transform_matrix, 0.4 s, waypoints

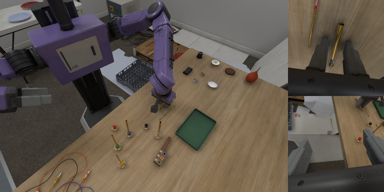R 362 -222 193, 11 88 -47, 90 11 41, 94. L 558 188 15, -7 25 -96, -97 -26 0, 30. Camera 808 -123 572, -49 37 -79, 60 80 0
right matrix: -0.415 0.904 0.106 0.362 0.467 0.112 0.877 -0.222 0.781 0.413 -0.469 0.193; gripper: 0.094
left matrix: 0.251 -0.965 -0.071 0.558 -0.932 -0.261 0.253 0.188 -0.263 0.003 -0.965 0.015; gripper: 0.030

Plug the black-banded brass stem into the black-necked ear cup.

right matrix: -0.415 0.904 0.105 0.362 0.467 0.113 0.877 -0.222 0.780 0.413 -0.469 0.192
left matrix: 0.253 -0.966 -0.063 0.557 -0.934 -0.260 0.244 0.188 -0.252 -0.003 -0.968 0.015; gripper: 0.000
